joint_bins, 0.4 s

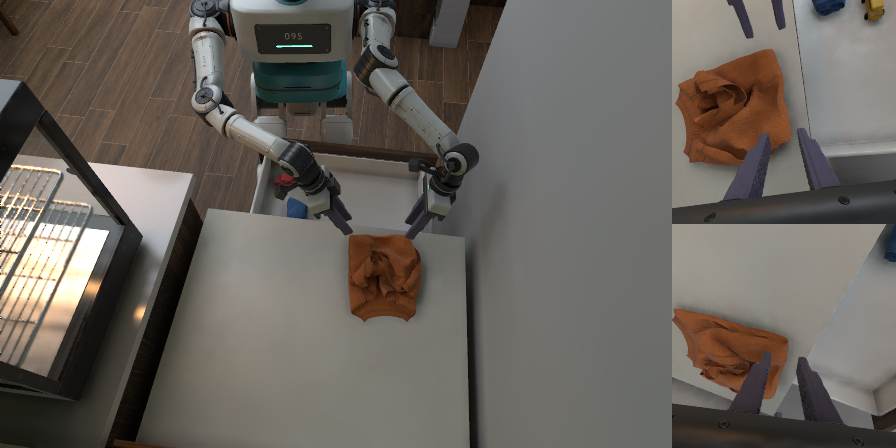R joints 84 -3 -74 49 -95 71 -43, 603 132 802, 16 46 -87, -99 1 -17, 36. L joints 107 -10 120 58 80 84 38, 619 302 803, 13 -30 -94, -98 13 -18, 38. Torso joints 195. Base. Camera 1189 69 1829, -49 3 -87, 3 100 1

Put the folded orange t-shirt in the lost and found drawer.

126 124 129 116 129 123 127 72 126 130 128 125 129 128 141 70 128 128 128 128
